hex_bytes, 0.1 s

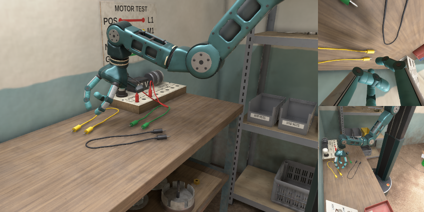R -193 288 764, -46 81 -36, -36 -54 -76, 32, tips 0 29 107, 19 11 153, -19 11 153. Base. Camera 359, 0 34 94, 100 -1 0

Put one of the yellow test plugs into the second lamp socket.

7FC80086479E89486EC8E800800800800800800800800800800800800
